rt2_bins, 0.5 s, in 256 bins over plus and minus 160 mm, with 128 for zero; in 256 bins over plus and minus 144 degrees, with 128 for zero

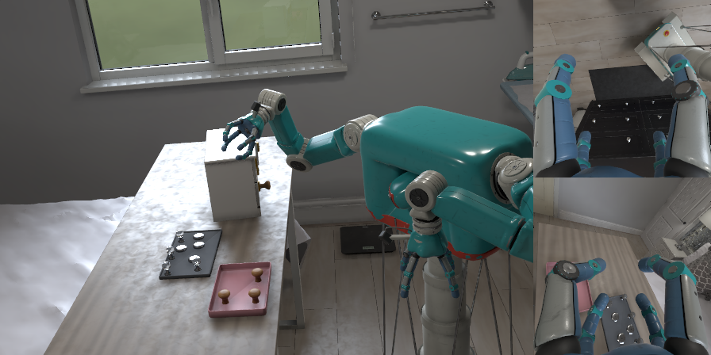R 412 -452 384, 90 27 -35, 19 -95 -24, 55, tips 0 -34 123, 34 0 123, 0 34 123, -34 0 123. L 376 253 249, 0 1 -100, 0 -100 -1, 126, tips 0 73 123, 73 0 123, 0 -73 123, -73 0 123. Base. Camera 1284 1073 1065, -49 -77 -41, -81 58 -11

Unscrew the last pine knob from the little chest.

0 50 55 105 153 128 119 127 128 126 128 131 128 128 128 130 128 126 128 128 128 128 128 128 128 128 0 128 128 128 128 128 128 128 128 128 128 128 128 128 128 128
